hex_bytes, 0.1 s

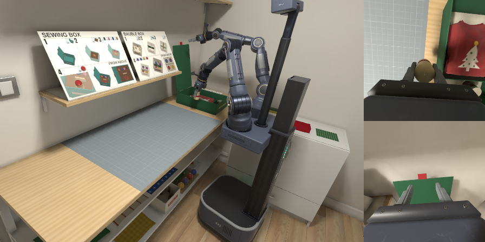R 101 167 1830, -79 34 50, 53 0 84, 59. L 166 534 1550, -19 97 12, 53 0 85, 41. Base. Camera 684, 4 45 89, 100 -9 0

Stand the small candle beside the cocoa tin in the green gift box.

7FF8047FD8008008007647B384B7DF800800800B78800800800
